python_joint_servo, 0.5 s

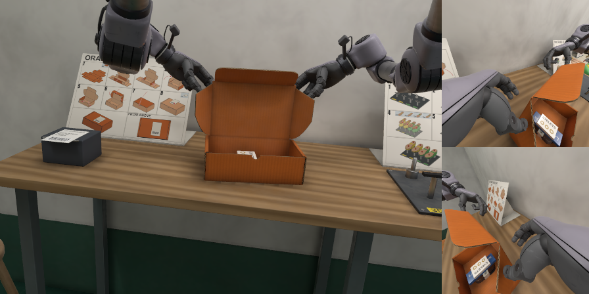R joints 29 15 61 -117 84 159, 545 -144 207, -40 58 -71, 87 48 -11, 52, tips 15 14 124, 23 80 125, 5 81 125, -11 40 66, -27 37 59. L joints 32 13 55 -118 85 155, 554 131 207, -44 -55 -71, -84 54 10, 52, tips 15 -14 124, 24 -80 125, 5 -81 125, -11 -40 66, -27 -38 59. Torso joints 602. Base. Camera -531 155 371, 95 -7 -29, -5 -100 6
right.servo_j([0.498, 0.257, 1.064, -2.036, 1.462, 2.777])
right.gripper.move(0.052)
right.move_thumb(0.015, 0.014, 0.124)
right.move_index(0.023, 0.080, 0.125)
right.move_middle(0.005, 0.081, 0.125)
right.move_ring(-0.011, 0.040, 0.066)
right.move_little(-0.027, 0.037, 0.059)
left.servo_j([0.566, 0.220, 0.960, -2.063, 1.491, 2.700])
left.gripper.move(0.052)
left.move_thumb(0.015, -0.014, 0.124)
left.move_index(0.024, -0.080, 0.125)
left.move_middle(0.005, -0.081, 0.125)
left.move_ring(-0.011, -0.040, 0.066)
left.move_little(-0.027, -0.038, 0.059)
torso.move(0.602)
base.move(0.000, 0.000, 0.000)

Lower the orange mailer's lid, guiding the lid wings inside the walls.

right.servo_j([0.448, 0.237, 1.130, -2.041, 1.437, 2.770])
right.gripper.move(0.047)
right.move_thumb(0.015, 0.018, 0.124)
right.move_index(0.023, 0.079, 0.125)
right.move_middle(0.005, 0.080, 0.125)
right.move_ring(-0.011, 0.040, 0.065)
left.servo_j([0.501, 0.217, 1.053, -2.058, 1.464, 2.711])
left.gripper.move(0.048)
left.move_thumb(0.015, -0.017, 0.124)
left.move_index(0.024, -0.078, 0.125)
left.move_middle(0.005, -0.080, 0.125)
